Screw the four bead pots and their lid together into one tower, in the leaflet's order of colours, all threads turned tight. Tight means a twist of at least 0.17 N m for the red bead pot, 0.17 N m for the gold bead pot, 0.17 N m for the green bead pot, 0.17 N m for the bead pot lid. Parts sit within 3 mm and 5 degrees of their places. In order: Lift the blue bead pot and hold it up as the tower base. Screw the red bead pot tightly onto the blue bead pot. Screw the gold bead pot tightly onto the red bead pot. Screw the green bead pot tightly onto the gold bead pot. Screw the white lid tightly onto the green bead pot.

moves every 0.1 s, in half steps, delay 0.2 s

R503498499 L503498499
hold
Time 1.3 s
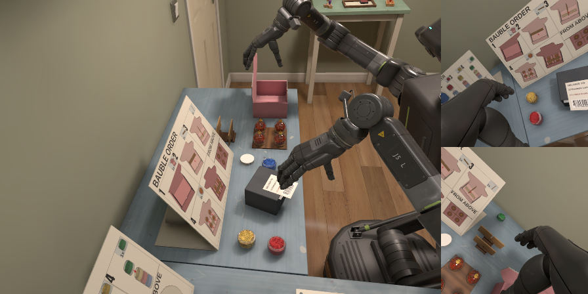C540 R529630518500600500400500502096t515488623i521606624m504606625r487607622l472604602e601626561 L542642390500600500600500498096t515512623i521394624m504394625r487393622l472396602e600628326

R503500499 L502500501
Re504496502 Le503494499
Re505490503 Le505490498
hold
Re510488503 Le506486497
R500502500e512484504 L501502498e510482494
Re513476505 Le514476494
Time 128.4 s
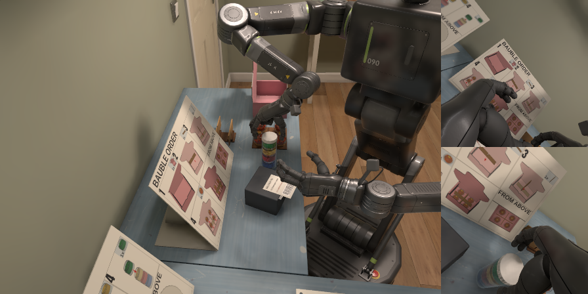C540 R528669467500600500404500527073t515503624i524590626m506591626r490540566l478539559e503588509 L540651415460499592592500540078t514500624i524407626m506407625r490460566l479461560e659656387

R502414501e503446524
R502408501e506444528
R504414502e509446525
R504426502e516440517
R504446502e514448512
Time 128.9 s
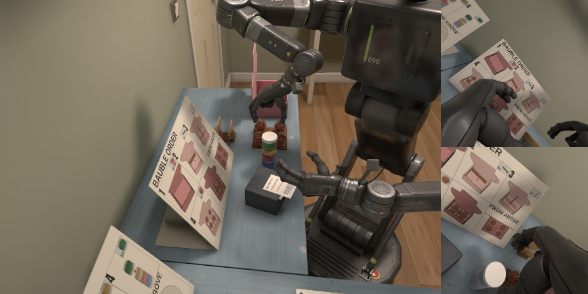C540 R528650467500600500404500527073t515503624i523590626m506591625r490540566l479539560e504577514 L540651415460499592592500540078t514500624i524407626m506407625r490460566l479461560e659655388

R502472501e508472506
Re504488502
hold
hold
R503498499
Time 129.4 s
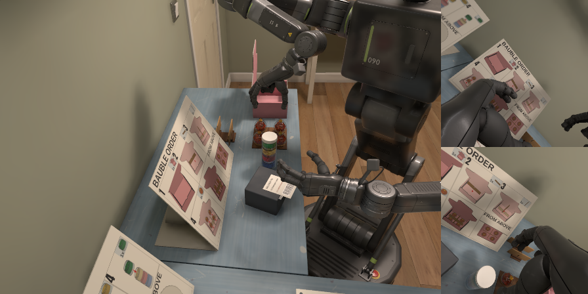C540 R528639467500600500404500527073t515503624i523590626m506591625r490540566l479539560e506567517 L541651415460500592592500540078t514500624i524407626m506407625r490460566l479461560e659656388

hold
hold
hold
hold
hold
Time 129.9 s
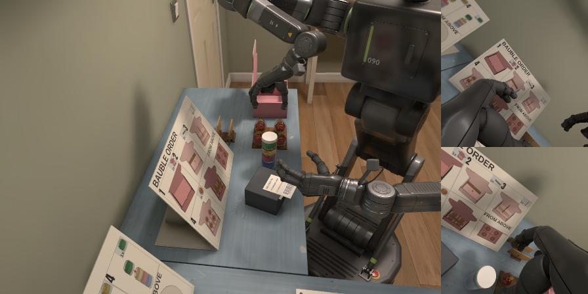C540 R528639467500600500404500527073t515503624i523590626m506591625r490540566l479539560e506566517 L540651415460499592592500540078t514500624i524407626m506407625r490460566l479461560e659656388

hold
hold
hold
hold
hold
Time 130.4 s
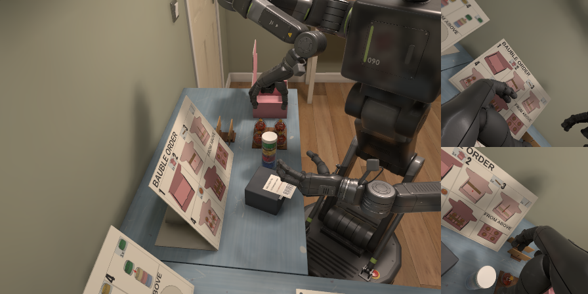C540 R528639467500600500404500527073t515503624i523590626m506591625r490540566l479539560e506566517 L540651415460499592592500540078t514500624i524407626m506407625r490460566l479461560e659656388

done
